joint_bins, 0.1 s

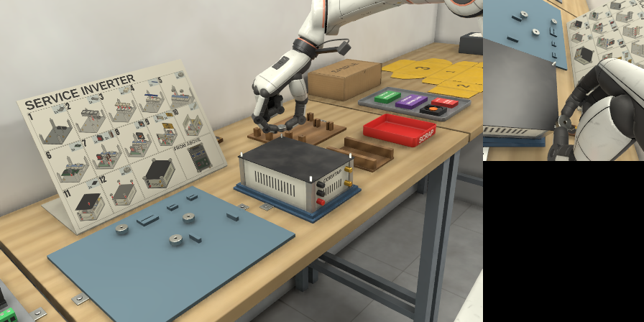R joints 22 31 76 15 84 -118, 688 -110 91, 0 0 -100, 52 86 0, 8, tips 25 45 155, 25 84 156, 9 64 89, -15 61 79, -31 60 72. Torso joints 425. Base. Camera 58 753 512, 60 -68 -42, -77 -64 -7

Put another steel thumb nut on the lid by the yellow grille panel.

128 127 130 129 125 131 0 128 128 128 128 128 128 128 128 128 128 128 128 128 128 128 128 128 128 128
